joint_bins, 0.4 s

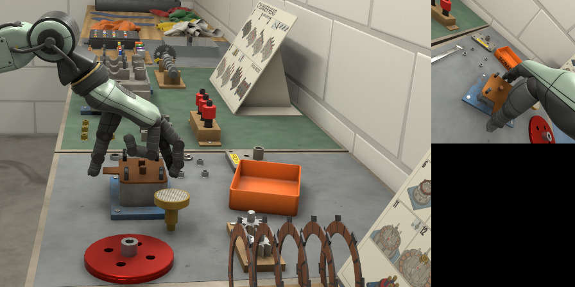R joints -21 -8 115 4 -69 -6, 483 187 61, 2 1 -100, 89 45 2, 115, tips 20 -12 148, 31 125 149, 9 125 150, -14 48 79. Torso joints 771. Camera 911 -761 452, -27 91 -31, 95 30 5

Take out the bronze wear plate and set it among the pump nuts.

128 128 127 128 128 128 229 128 135 129 128 123 129 128 125 128 128 128 128 128
